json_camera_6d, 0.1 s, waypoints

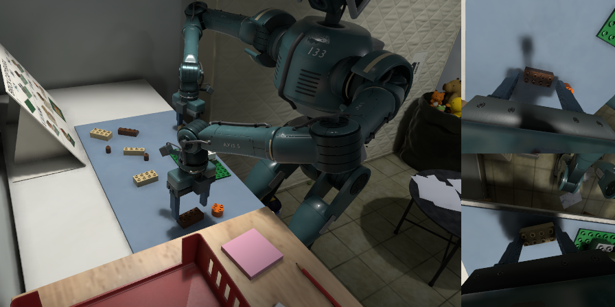R -153 -89 1241, -11 82 56, 78 42 -46, 62. L -102 135 879, -12 83 55, 75 -29 60, 75. Base. Camera 659, 11 -83 -55
{"right": {"position": [-0.153, -0.089, 1.241], "rotation": [0.613, -0.388, 0.689, 0.783, 0.417, -0.462], "gripper": 0.062}, "left": {"position": [-0.102, 0.135, 0.879], "rotation": [-0.656, -0.483, 0.581, 0.746, -0.293, 0.599], "gripper": 0.075}, "base": [0.000, 0.000, 0.000]}

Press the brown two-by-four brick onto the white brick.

{"right": {"position": [-0.138, -0.120, 1.208], "rotation": [0.679, -0.349, 0.646, 0.726, 0.449, -0.521], "gripper": 0.053}, "left": {"position": [-0.103, 0.134, 0.879], "rotation": [-0.652, -0.484, 0.583, 0.749, -0.294, 0.594], "gripper": 0.075}, "base": [0.000, 0.000, 0.000]}
